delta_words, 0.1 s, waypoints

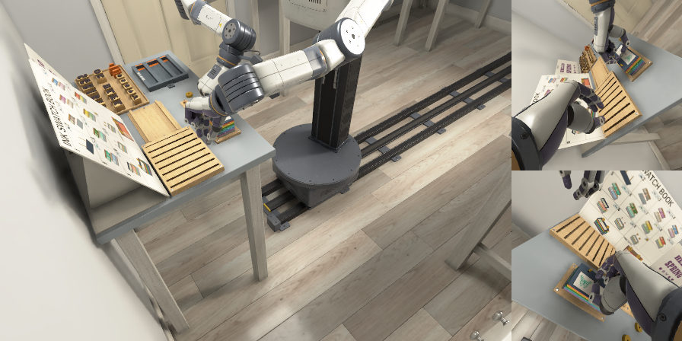R -153 602 821, -4 100 -3, -79 -5 -61, 3, tips 18 34 106, 18 59 108, 7 44 67, -10 41 59, -21 41 54. L -154 529 629, -31 95 -8, 53 11 -84, 13, tips 15 -33 125, 24 -60 125, 7 -61 126, -10 -40 66, -21 -39 60. Base. Camera 1467, -5 72 69, 100 6 0

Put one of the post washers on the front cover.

R left 6 near 24 tipaway 0 close 3t500501499i500498498m500500500r500500500l500500500 L down 1 tipaway 0 open 1t500500500r500500500l500500500 B500500500
